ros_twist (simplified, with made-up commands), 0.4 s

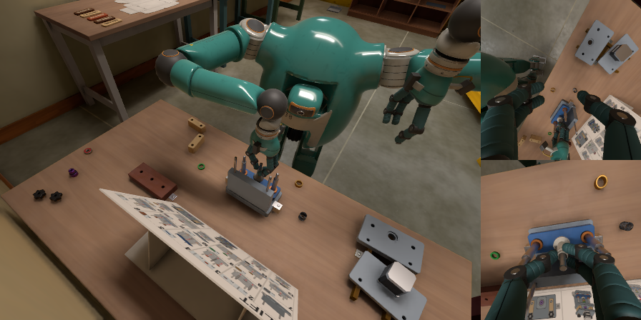R 393 -68 124, 0 0 -100, 35 94 0, 5, tips 0 -12 145, 12 10 146, -12 11 146. L 320 224 333, -1 0 -100, 98 21 -1, 50, tips 0 34 146, 12 -33 147, -12 -33 146. Base. Camera 851 4 682, -63 -19 -75, -34 94 6

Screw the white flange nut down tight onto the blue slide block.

right_twist: {linear: {x: -0.003, y: -0.004, z: -0.008}, angular: {x: 0.00, y: 0.00, z: -0.09}}
right_gripper: {position: 0.000}
right_thumb: {thumb_x: 0.000, thumb_y: 0.003, thumb_z: -0.001}
right_index: {index_x: 0.000, index_y: -0.003, index_z: 0.000}
right_middle: {middle_x: 0.000, middle_y: -0.004, middle_z: -0.001}
left_twist: {linear: {x: 0.000, y: 0.000, z: 0.000}, angular: {x: 0.00, y: 0.00, z: 0.00}}
left_gripper: {position: 0.050}
left_thumb: {thumb_x: 0.000, thumb_y: 0.000, thumb_z: 0.000}
left_index: {index_x: 0.000, index_y: 0.000, index_z: 0.000}
left_middle: {middle_x: 0.000, middle_y: 0.000, middle_z: 0.000}
cmd_vel: {linear: {x: 0.000, y: 0.000}, angular: {z: 0.000}}
